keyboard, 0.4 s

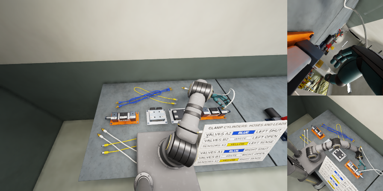R 580 591 346, 42 14 -90, 91 0 43, 27, tips 13 19 104, 20 59 105, 5 59 105. Base. Camera 1543, 0 81 59, 100 0 0

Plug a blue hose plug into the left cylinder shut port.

> a13 r24 w27 x2 thumb 0 1 1 index 0 -1 1
